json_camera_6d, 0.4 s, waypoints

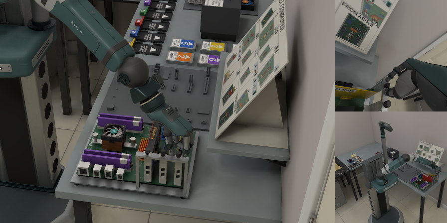R 29 103 1341, 5 83 56, 82 29 -50, 6, tips 8 30 125, 23 59 126, 6 44 69. Base. Camera 1040, 2 -80 -60
{"arm": {"position": [0.029, 0.103, 1.341], "rotation": [0.576, -0.480, 0.662, 0.816, 0.291, -0.499], "gripper": 0.006, "thumb": [0.008, 0.030, 0.125], "index": [0.023, 0.059, 0.126], "middle": [0.006, 0.044, 0.069]}, "base": [0.000, 0.000, 0.000]}

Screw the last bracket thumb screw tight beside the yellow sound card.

{"arm": {"position": [0.029, 0.103, 1.341], "rotation": [0.576, -0.480, 0.662, 0.816, 0.291, -0.499], "gripper": 0.000, "thumb": [0.012, 0.046, 0.123], "index": [0.022, 0.044, 0.122], "middle": [0.006, 0.044, 0.069]}, "base": [0.000, 0.000, 0.000]}
